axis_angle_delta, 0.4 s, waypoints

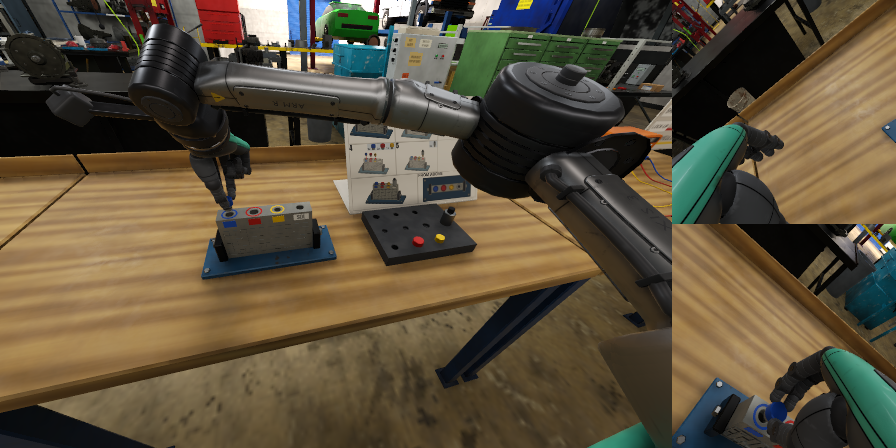R 562 67 150, 0 -2 -100, 100 -2 0, 13, tips 15 32 124, 25 61 125, 6 61 125, -10 43 56, -22 42 51. L 482 304 299, 0 0 -100, -100 0 0, 96, tips 15 12 123, 21 -106 124, 4 -106 125, -13 -107 122, -28 -104 102. Base. Head -15 28. Camera 179 -23 385, 74 -23 -63, -25 -97 5

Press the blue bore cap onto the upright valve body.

right position: 0.0 0.0 -0.4; rotation: 0.97 0.22 0.03 0.3; gripper: 0.0; thumb: 0.3 1.9 -0.6; index: -0.2 -1.0 -0.4; middle: 0.0 -0.8 -0.3; ring: 0.0 0.0 0.0; little: 0.0 0.0 0.1
left position: 0.0 -0.1 0.1
base: 0.0 0.0 0.0
